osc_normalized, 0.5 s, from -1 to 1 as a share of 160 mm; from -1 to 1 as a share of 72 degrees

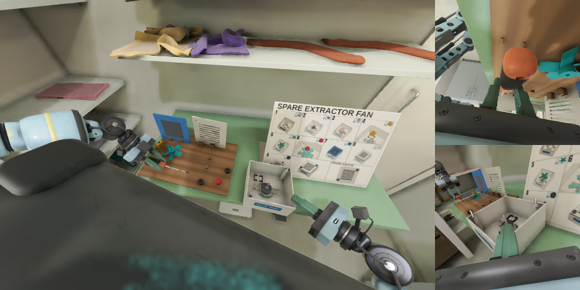R 387 -124 950, 47 85 -25, 87 -49 0, 0. L 328 382 930, 10 -64 -76, 99 13 2, 26. Base. Camera 113 33 1419, 61 27 -74, 41 -91 0

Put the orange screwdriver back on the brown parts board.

[0.000, 0.000, 0.000, 0.000, 0.000, 0.000, 1.00, -0.042, 0.058, -0.228, -0.002, 0.020, 0.021, 1.00, 0.000, 0.000, 0.000]
